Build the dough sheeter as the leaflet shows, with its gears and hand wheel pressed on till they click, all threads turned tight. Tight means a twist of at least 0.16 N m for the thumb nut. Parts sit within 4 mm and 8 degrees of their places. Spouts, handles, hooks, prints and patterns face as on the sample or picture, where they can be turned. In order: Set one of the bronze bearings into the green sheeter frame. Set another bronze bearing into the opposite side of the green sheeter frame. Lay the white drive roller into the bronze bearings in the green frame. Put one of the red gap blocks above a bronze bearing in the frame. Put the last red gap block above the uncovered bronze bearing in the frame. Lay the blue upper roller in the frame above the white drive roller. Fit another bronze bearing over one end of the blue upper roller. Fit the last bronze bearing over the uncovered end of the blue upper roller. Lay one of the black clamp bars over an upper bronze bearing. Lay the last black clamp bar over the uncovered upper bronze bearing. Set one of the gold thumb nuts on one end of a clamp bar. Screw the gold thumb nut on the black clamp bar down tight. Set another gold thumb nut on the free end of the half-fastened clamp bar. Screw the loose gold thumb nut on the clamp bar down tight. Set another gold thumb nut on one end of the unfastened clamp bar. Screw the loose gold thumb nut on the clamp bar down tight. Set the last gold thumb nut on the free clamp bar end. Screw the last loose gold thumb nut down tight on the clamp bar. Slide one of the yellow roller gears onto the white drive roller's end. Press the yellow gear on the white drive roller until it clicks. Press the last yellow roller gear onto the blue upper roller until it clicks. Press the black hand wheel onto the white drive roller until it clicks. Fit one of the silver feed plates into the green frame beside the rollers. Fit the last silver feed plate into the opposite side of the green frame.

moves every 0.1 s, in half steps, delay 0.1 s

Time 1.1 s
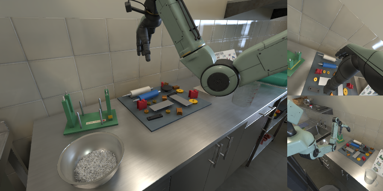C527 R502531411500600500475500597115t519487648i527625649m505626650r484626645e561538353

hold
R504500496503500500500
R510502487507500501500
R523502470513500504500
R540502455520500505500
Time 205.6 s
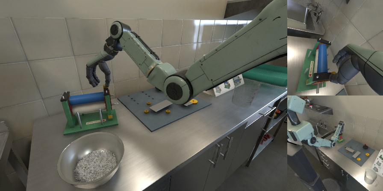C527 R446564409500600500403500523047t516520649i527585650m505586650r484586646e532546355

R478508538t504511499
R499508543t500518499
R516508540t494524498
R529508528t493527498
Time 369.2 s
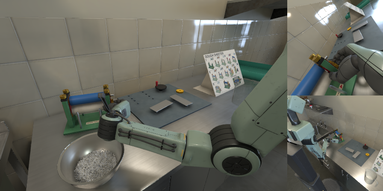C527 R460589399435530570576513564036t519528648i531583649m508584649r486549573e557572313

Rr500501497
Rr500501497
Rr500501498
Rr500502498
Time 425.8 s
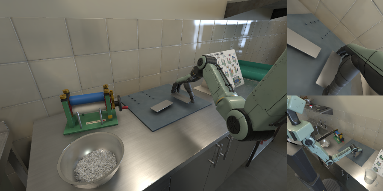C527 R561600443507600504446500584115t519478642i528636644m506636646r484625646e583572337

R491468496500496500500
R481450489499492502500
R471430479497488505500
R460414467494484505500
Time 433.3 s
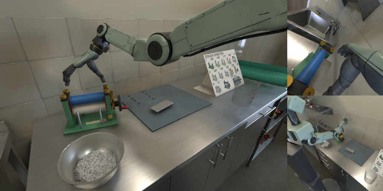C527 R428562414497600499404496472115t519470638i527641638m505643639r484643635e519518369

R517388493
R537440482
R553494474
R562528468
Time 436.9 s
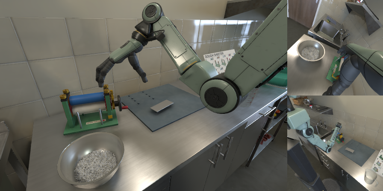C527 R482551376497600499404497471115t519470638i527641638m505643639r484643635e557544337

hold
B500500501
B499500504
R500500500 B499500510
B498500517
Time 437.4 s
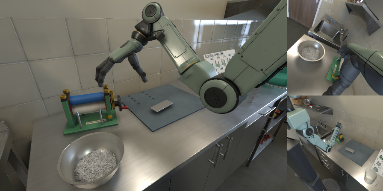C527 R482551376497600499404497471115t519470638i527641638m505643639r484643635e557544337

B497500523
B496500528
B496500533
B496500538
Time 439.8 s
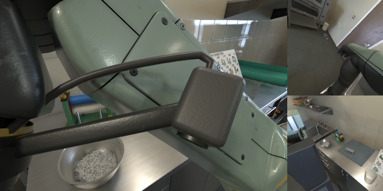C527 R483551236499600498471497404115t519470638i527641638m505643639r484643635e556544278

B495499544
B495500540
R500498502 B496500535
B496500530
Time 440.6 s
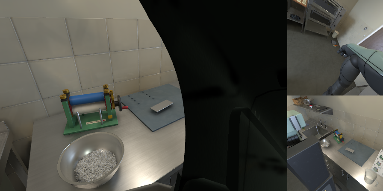C527 R500551210500600497492497400115t519470638i527641638m505643639r484643635e564544266

R500500502 B502500503
B508500500
B516500500
B523500501
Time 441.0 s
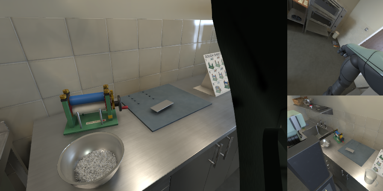C527 R501551209500600497493497400115t519470638i527641638m505643639r484643635e563544265

B531500502
B538500503
B544500503
B550500502
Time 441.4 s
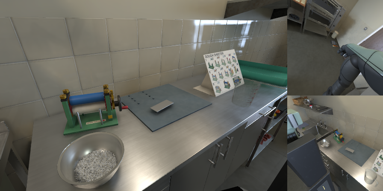C527 R489551202500600497493497400115t519470638i527641638m505643639r484643635e552544258

B554500502
B557500501
B560500501
B562500501
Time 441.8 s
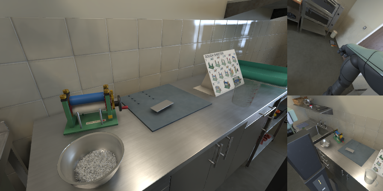C527 R470551189500600497494497400115t519470638i527641638m505643639r484643635e532544246

B562500501
B561500501
B559500501
B556500501
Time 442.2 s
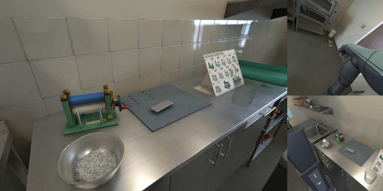C527 R446551174500600497494497400115t519470638i527641638m505643639r484643635e509544231

B552500500
B548500500
B542500501
B535500501
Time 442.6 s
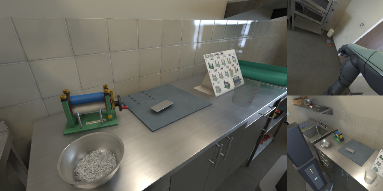C527 R427551161500600497494497400115t519470638i527641638m505643639r484643635e489544218

B528500500
B520500500
B512500500
hold
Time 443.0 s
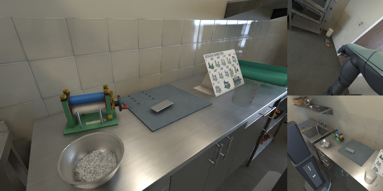C527 R416551154500600497494497400115t519470638i527641638m505643639r484643635e479544211

B500500494
B499500487
B500500479
B500500473
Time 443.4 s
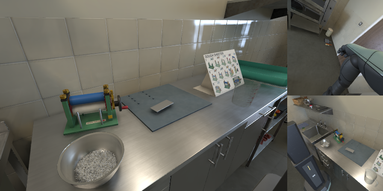C527 R415551155500600497493497400115t519470638i527641638m505643639r484643635e477544211

R496502501 B500500467
R498500502 B500500461
B499500455
B499500450
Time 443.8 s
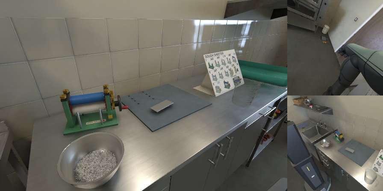C527 R406551167500600497483497401115t519470638i527641638m505643639r484643635e475544217

B500500446
R500500502 B500500442
B499500439
B499500436
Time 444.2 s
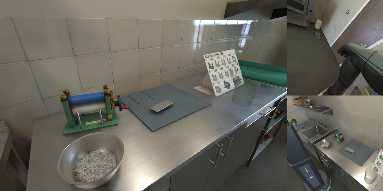C527 R397551189499600497467497406115t519470638i527641638m505643639r484643635e473544227

B499500434
B500500433
B500500432
B499500434
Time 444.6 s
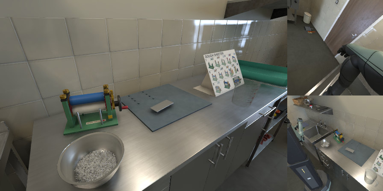C527 R391551218499600498449497414115t519470638i527641638m505643639r484643635e472544240

B499500435
B499500437
B499500440
R500500500 B500500444
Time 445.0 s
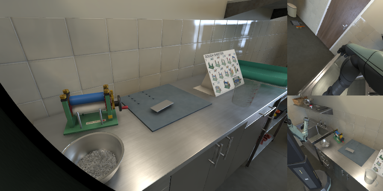C527 R390551248498600498433497426115t519470638i527641638m505643639r484643635e475544253

B500500449
B500500454
R499500498 B499500459
B499500465
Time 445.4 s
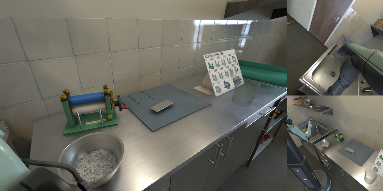C527 R394551271498600498422497438115t519470638i527641638m505643639r484643635e478544262

B500500472
B500500478
R499500498 B500500485
R498500497 B500500493
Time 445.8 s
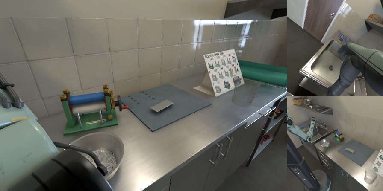C527 R398551284498600498416497445115t519470638i527641638m505643639r484643635e481544267

hold
hold
R501500502t500499500i500501500
R500500510499506498500t500495498i500504497m500504497r500504496
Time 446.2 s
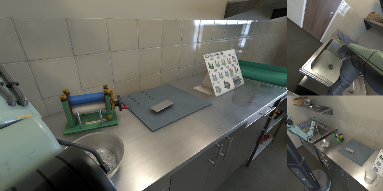C527 R398551285498600498416497446115t519470638i527641638m505643639r484643635e481544268

R499498524499512496500t500495497
R499498547499522493500i500503497
R503496567497532490500
R506494590496544485500
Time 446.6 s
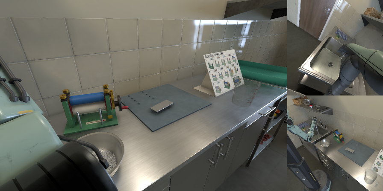C527 R398551290501600498411500455115t519465635i527645635m505646636r484647631e480543270

R510492605496552485500
R518490614496556485500
R523488615496556485500
R528488614497558487500
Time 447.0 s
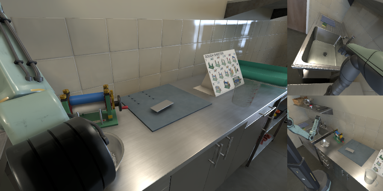C527 R401549312510599491401509490115t519465635i527646635m505647636r484647631e478539279

R533488614497558490500
R538490613497558490500
R544494611497558490500
R548498610498558491500
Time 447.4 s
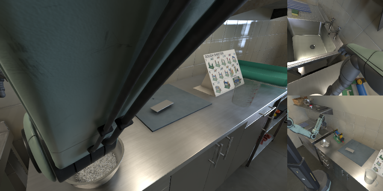C527 R408547337513597482407519533115t519465635i527646635m505647636r484647631e478534289

R552500609499558493500
R560504609501560494500
R566508606501560494500
R571514604501558494500
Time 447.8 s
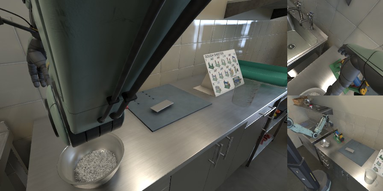C527 R420547361508596474432525569115t519465635i527646635m505647636r484647631e480530298

R575516602502556493500
R579522598503554495500
R583528590503552495500
R586532584506550495500
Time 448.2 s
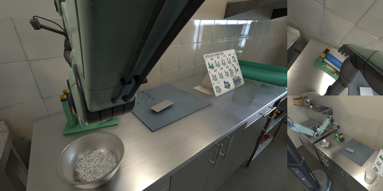C527 R436550383500596471469527591115t519465635i527646635m505647636r484647631e485526306

R590534579508548494500
R593540574508544494500
R595544567508542494500
R597550560508540494500
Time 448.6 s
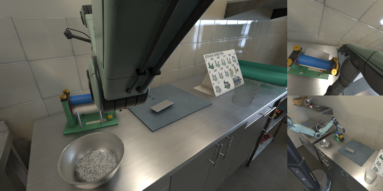C527 R455558401494597475505525597115t519465635i527646635m505647636r484647631e491525310

R598554554509538492500
R600556548509538492500
R601558542509534492500
R603560535511532491500
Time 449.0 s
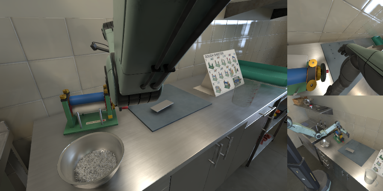C527 R477569414492598482534520592115t519465635i527646635m505647636r484647631e498524313

R606560530511532491500
R607560524511530491500
R608558518511528491500
R605558513511526491500
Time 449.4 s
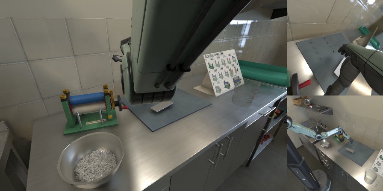C527 R500582421494599490556511582115t519465635i527646635m505647636r484647631e505524315

R600554506509524492500
R585546500509520492500
R568538499508516494500
R544528498505510496500
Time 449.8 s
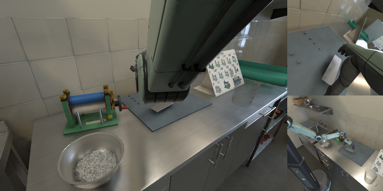C527 R522594423498600497571503571115t519465635i527646635m505647636r484647631e512525315

R526514497503506497500
R512506498
hold
hold
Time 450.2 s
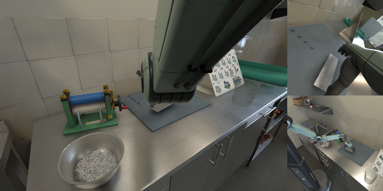C527 R529598423500600500574500567115t519465635i527646635m505647636r484647631e514525315

hold
R500508500
R500516500
R502524499
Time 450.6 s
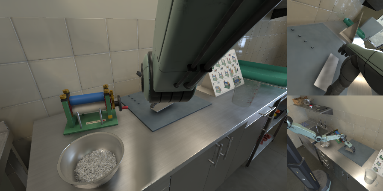C527 R529599423500600500575500567115t519465635i527646635m505647636r484647631e514525315

R502528499
R502526499
R499518498
R499510498
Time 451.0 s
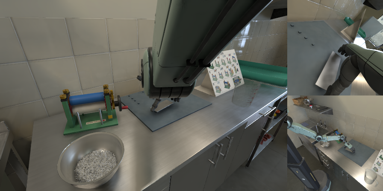C527 R530605423500600500574500567115t519465635i527646635m505647636r484647631e514523317

hold
hold
Rt500501501i500499501m500498502r500499501
Rt500505503i500496504m500494505r500496504
Rt500509505i500492507m500491507r500492507
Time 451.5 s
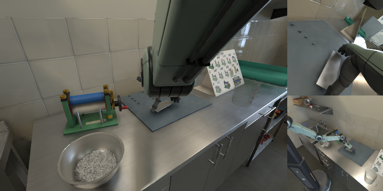C527 R529606423500600500574500567115t519465635i527646635m505646636r484647631e514523317

Rt500511506i500490507m500489507r500490508
Ri500489508m500494504r500489508
Rt500505503i500494503m500494503r500494504
R500500500t500501501i500497501m500497500r500495503
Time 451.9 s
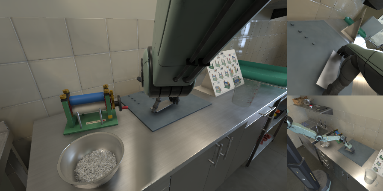C527 R529606423500600500574500567115t519474640i527637643m505637644r484636640e514523317

Rt500512504i500489502m500493500
Rt501529508i500482504m500490501
Rt501534509i500480505m500489502
Rt501535508i499476507m500484504
